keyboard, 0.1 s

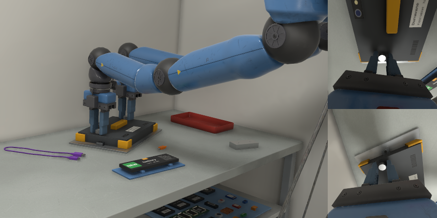R -111 408 1669, 0 100 0, 84 0 -54, 27. L -183 409 1469, 0 100 0, 85 0 -53, 27. Base. Camera 1317, 1 22 98, 100 -6 0

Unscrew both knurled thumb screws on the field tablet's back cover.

R> e12 L> e12
